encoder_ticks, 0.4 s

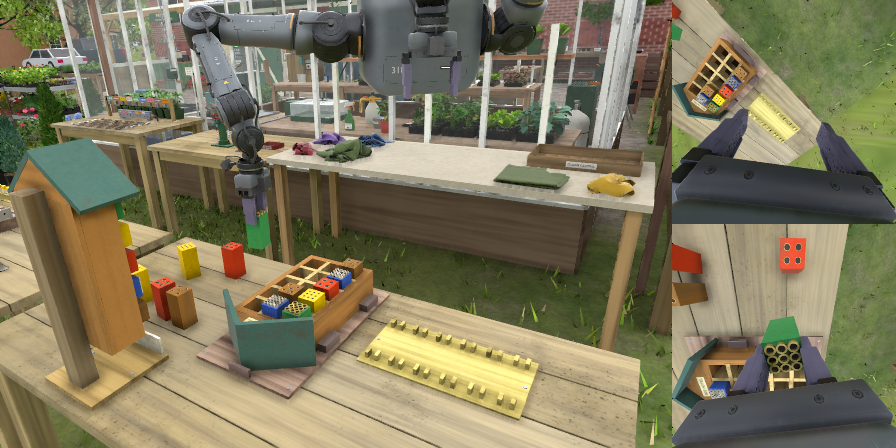R joints 33 101 -75 126 -50 -15 46, 218 -472 217, 0 0 -100, -91 42 0, 43. L joints 143 4 -109 117 -50 40 -152, 318 -40 527, 0 0 -100, 0 100 0, 94. Torso joints 736. Base. Camera 1383 -300 657, -93 3 -38, 5 100 -5
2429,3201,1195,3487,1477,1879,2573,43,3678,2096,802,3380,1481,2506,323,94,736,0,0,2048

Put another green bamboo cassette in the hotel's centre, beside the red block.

2481,3001,1292,3426,1279,1835,2754,33,3678,2096,802,3380,1481,2506,323,94,736,0,0,2048
